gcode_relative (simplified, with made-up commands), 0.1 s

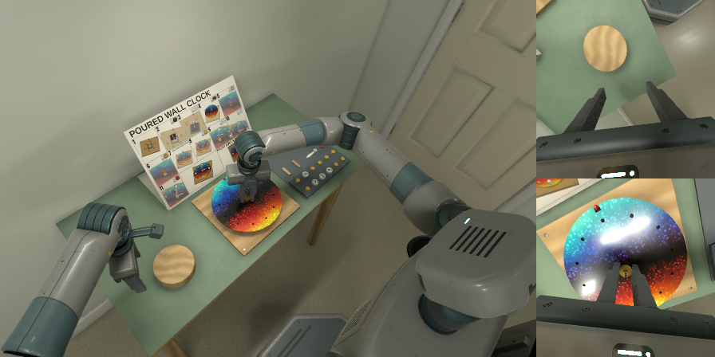R 600 -117 40, 0 0 -100, -56 -83 0, 22. L 586 286 155, 0 0 -100, -90 44 0, 80. Base. Camera 198 318 980, 35 -47 -81, -73 -68 8

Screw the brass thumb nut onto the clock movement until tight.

T1 G91 G1 X-0.4 Y0.1 Z0.0 A0.0 B0.1 C-2.5 S10.3
